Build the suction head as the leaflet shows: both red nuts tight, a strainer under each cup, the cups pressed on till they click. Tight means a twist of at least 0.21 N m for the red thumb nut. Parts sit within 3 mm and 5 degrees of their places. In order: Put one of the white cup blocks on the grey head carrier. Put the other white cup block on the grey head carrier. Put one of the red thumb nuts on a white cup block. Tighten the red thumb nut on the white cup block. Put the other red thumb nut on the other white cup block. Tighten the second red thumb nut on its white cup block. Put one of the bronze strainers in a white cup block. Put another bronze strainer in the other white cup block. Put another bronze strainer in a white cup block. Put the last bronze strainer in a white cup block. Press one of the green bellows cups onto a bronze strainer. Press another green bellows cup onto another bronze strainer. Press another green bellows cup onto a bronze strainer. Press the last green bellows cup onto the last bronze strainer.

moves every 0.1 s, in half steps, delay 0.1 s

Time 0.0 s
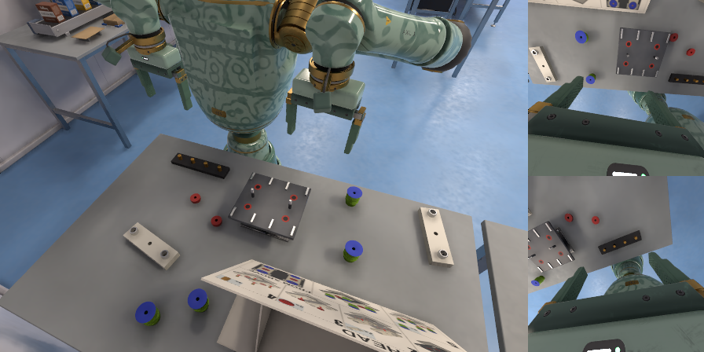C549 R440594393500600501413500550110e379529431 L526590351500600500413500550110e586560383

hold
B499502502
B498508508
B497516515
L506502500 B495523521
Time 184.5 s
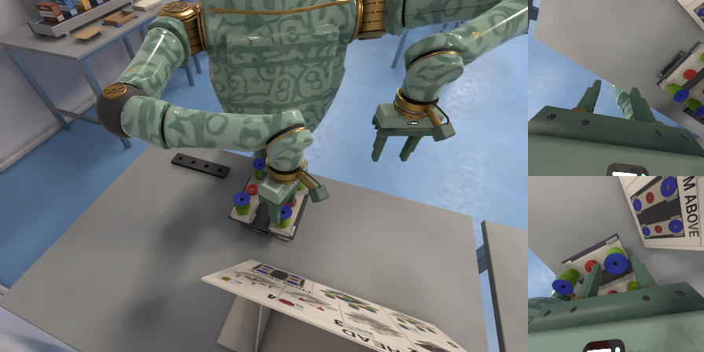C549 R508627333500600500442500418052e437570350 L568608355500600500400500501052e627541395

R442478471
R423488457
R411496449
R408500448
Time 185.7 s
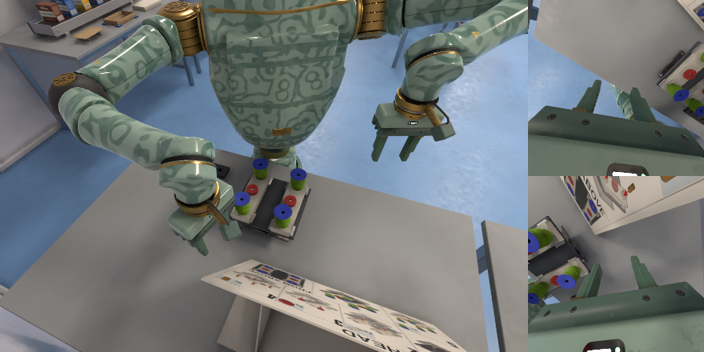C549 R472623314500600500442500418052e414568357 L568608355500600500400500501052e627541395

hold
hold
hold
hold
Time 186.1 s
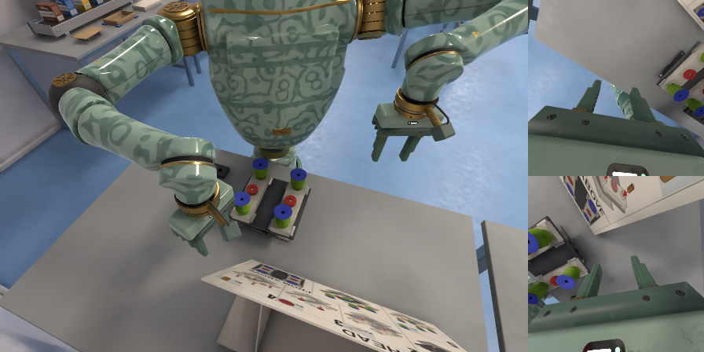C549 R472623313500600500442500419052e414568357 L568608355500600500400500501052e627541395

hold
hold
hold
hold
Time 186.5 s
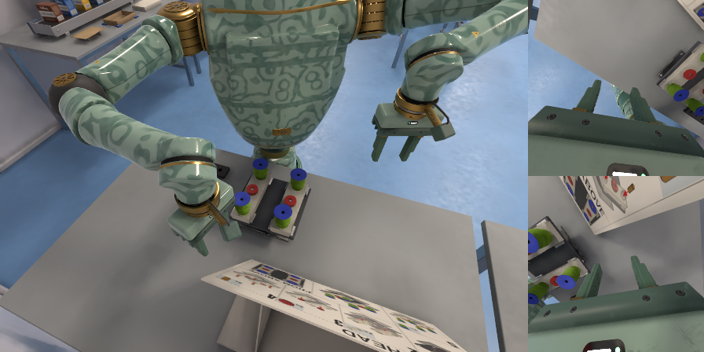C549 R472623313500600500442500418052e414568357 L568608355500600500400500501052e627541395

done
